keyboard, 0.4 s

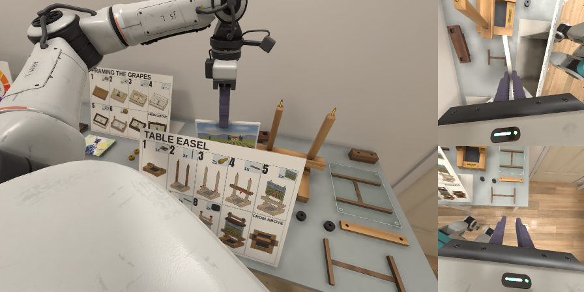R 363 232 -58, 13 94 32, 92 0 -39, 28. L 14 288 408, -1 100 -4, -7 -4 -100, 9. Base. Head 46 43. Camera 556, 0 68 73, 100 0 0

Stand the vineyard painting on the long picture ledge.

L> d1 x9 B 2 0 -6.8
